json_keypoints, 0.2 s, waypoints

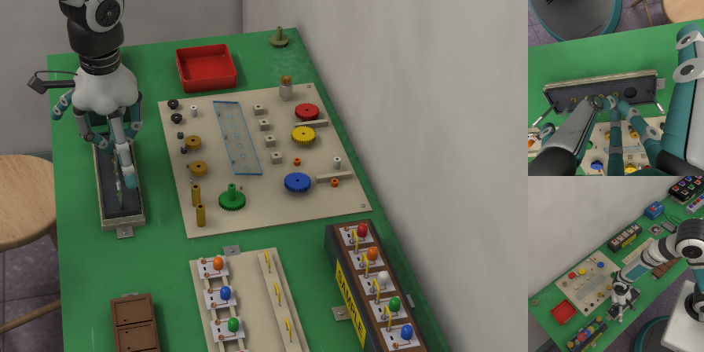R 421 78 56, 0 0 -100, 99 15 0, 3, tips 0 -8 147, 109 -35 132, 6 7 147, -7 8 147, -109 -35 133. Base. Camera 64 -922 904, 41 63 -66, 85 -53 1
{"arm": {"points": [420.9, 78.1, 175.6, 410.1, 76.2, 55.6, 432.5, 79.5, 55.7], "thumb": [0.0, -8.1, 147.1], "index": [108.6, -35.0, 132.1], "middle": [6.0, 7.2, 147.1], "ring": [-6.5, 8.2, 147.3], "little": [-108.9, -35.2, 132.9]}, "base": [0.0, 0.0, 0.000]}

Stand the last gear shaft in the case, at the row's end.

{"arm": {"points": [420.8, 78.0, 174.8, 411.3, 76.3, 54.8, 431.1, 79.1, 54.8], "thumb": [0.0, -6.5, 146.3], "index": [109.2, -35.2, 131.6], "middle": [6.0, 6.2, 146.5], "ring": [-5.9, 6.7, 146.8], "little": [-110.2, -35.6, 131.6]}}
